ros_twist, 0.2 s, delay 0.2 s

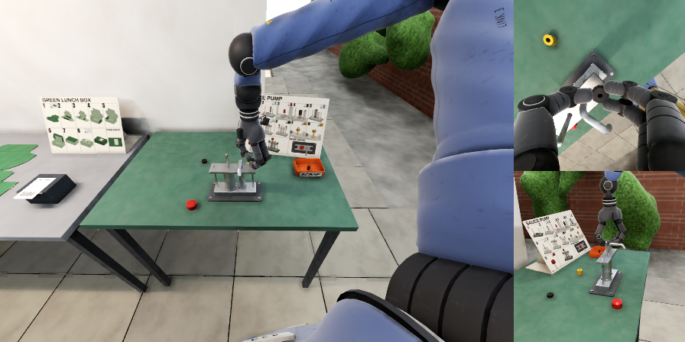R 644 -209 166, -4 -1 -100, -94 -33 5, 14, tips 0 -21 157, 15 16 159, -15 15 159. Camera 134 -35 610, 69 -26 -67, -36 -93 0

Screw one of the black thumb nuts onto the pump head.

twist: {linear: {x: 0.003, y: 0.001, z: -0.023}, angular: {x: 0.00, y: 0.00, z: 0.00}}
gripper: {position: 0.000}
thumb: {thumb_x: 0.000, thumb_y: 0.000, thumb_z: 0.000}
index: {index_x: 0.000, index_y: 0.000, index_z: 0.000}
middle: {middle_x: 0.000, middle_y: 0.000, middle_z: 0.000}
